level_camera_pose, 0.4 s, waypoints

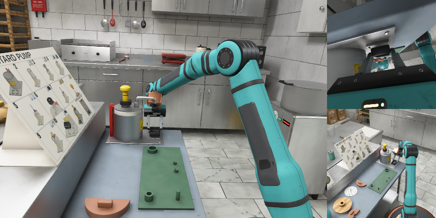R -21 427 1032, 5 61 -79, 100 -2 4, 49. Camera 469, 2 31 95, 100 -5 0
R495607508505561421600498504049

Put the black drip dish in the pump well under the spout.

R494607508505562422600497505044
